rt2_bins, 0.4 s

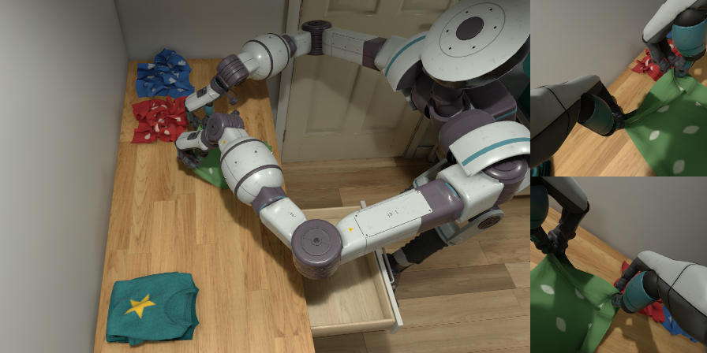R 750 -372 916, 1 -1 -100, 99 -12 1, 0, tips 22 47 153, 29 67 155, 4 56 152. L 790 -199 923, 2 -1 -100, -89 45 -2, 0, tips 21 -48 153, 30 -63 155, 7 -53 150. Base. Camera 800 720 2019, -17 -59 -79, -98 20 5

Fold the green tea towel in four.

0 125 135 168 129 121 132 255 128 128 128 128 128 128 128 128 128 123 136 166 128 121 131 255 128 128 128 128 128 128 128 128 128 128 128 128
